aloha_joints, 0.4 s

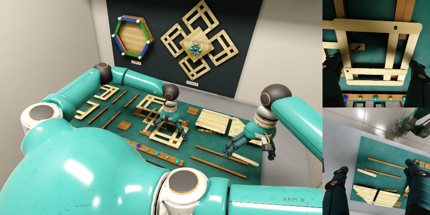R joints 109 106 -67 123 112 -93 -69, 389 -343 987, 1 2 -100, -40 92 1, 126, tips 0 -75 146, 12 74 147, -12 74 147. L joints 113 40 -84 93 -87 79 -9, 491 5 827, -1 -2 -100, 6 -100 2, 126, tips 0 83 141, 12 -81 142, -12 -82 142. Torso joints 395. Base. Camera -138 -288 1507, 70 38 -60, 49 -87 2
[1.972, 0.693, -1.468, 1.629, -1.512, 1.384, -0.154, 1.00, 0.000, 0.083, 0.141, 0.012, -0.081, 0.142, -0.012, -0.082, 0.142, 1.895, 1.851, -1.162, 2.155, 1.948, -1.622, -1.197, 1.00, 0.000, -0.075, 0.146, 0.012, 0.074, 0.147, -0.012, 0.074, 0.147, 0.395, 0.000, 0.000, 0.000]

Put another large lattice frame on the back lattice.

[1.963, 0.688, -1.474, 1.626, -1.522, 1.376, -0.153, 1.00, 0.000, 0.076, 0.143, 0.012, -0.076, 0.144, -0.012, -0.079, 0.143, 1.895, 1.851, -1.162, 2.154, 1.948, -1.622, -1.197, 1.00, 0.000, -0.075, 0.146, 0.012, 0.074, 0.147, -0.012, 0.074, 0.147, 0.395, 0.000, 0.000, 0.000]
